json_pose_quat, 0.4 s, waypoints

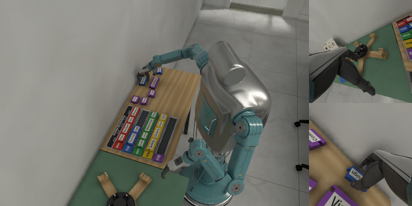R 335 -656 50, 3 -2 -100, 86 -51 4, 34, tips 15 13 124, 15 81 125, 7 43 74. L 402 237 227, 0 0 -100, -100 0 0, 96, tips 15 12 123, 21 -106 124, 4 -106 125. Base. Camera 656 804 1450, -18 -64 -75, -96 29 -2
{"right": {"position": [0.335, -0.656, 0.050], "rotation": [0.015, 0.868, 0.497, 0.011], "gripper": 0.034, "thumb": [0.015, 0.013, 0.124], "index": [0.015, 0.081, 0.125], "middle": [0.007, 0.043, 0.074]}, "left": {"position": [0.402, 0.237, 0.227], "rotation": [0.000, 0.707, -0.707, 0.000], "gripper": 0.096, "thumb": [0.015, 0.012, 0.123], "index": [0.021, -0.106, 0.124], "middle": [0.004, -0.106, 0.125]}, "base": [0.000, 0.000, 0.000]}

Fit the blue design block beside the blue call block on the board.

{"right": {"position": [0.327, -0.678, 0.041], "rotation": [0.019, 0.867, 0.498, 0.013], "middle": [0.007, 0.044, 0.073]}, "left": {"position": [0.402, 0.237, 0.226]}}
